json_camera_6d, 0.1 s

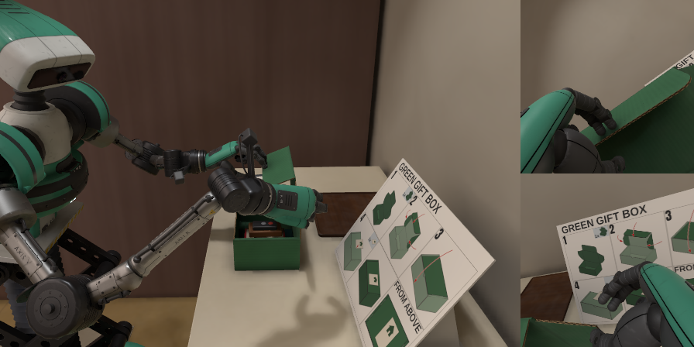R 84 64 863, 17 23 96, 98 7 -19, 30, tips 15 24 124, 23 69 125, 6 69 125, -10 40 66, -21 39 60. L -7 -6 1083, 84 49 21, -54 78 33, 34, tips 16 -23 124, 24 -72 126, 6 -73 124, -10 -40 64, -22 -39 59. Base. Camera 626, -1 -92 -39
{"right": {"position": [0.084, 0.064, 0.863], "rotation": [0.107, -0.972, 0.211, 0.979, 0.066, -0.192], "gripper": 0.030, "thumb": [0.015, 0.024, 0.124], "index": [0.023, 0.069, 0.125], "middle": [0.006, 0.069, 0.125], "ring": [-0.010, 0.040, 0.066], "little": [-0.021, 0.039, 0.060]}, "left": {"position": [-0.007, -0.006, 1.083], "rotation": [0.005, 0.389, -0.921, -0.536, 0.779, 0.326], "gripper": 0.034, "thumb": [0.016, -0.023, 0.124], "index": [0.024, -0.072, 0.126], "middle": [0.006, -0.073, 0.124], "ring": [-0.010, -0.040, 0.064], "little": [-0.022, -0.039, 0.059]}, "base": [0.000, 0.000, 0.000]}

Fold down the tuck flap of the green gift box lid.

{"right": {"position": [0.084, 0.064, 0.863], "rotation": [0.108, -0.972, 0.211, 0.979, 0.067, -0.191], "gripper": 0.030, "thumb": [0.015, 0.024, 0.124], "index": [0.023, 0.070, 0.125], "middle": [0.006, 0.068, 0.125], "ring": [-0.010, 0.040, 0.066], "little": [-0.022, 0.039, 0.060]}, "left": {"position": [-0.030, -0.030, 1.106], "rotation": [-0.010, 0.329, -0.944, -0.579, 0.768, 0.274], "gripper": 0.029, "thumb": [0.015, -0.025, 0.124], "index": [0.024, -0.068, 0.126], "middle": [0.006, -0.070, 0.124], "ring": [-0.010, -0.040, 0.065], "little": [-0.021, -0.039, 0.058]}, "base": [0.000, 0.000, 0.000]}
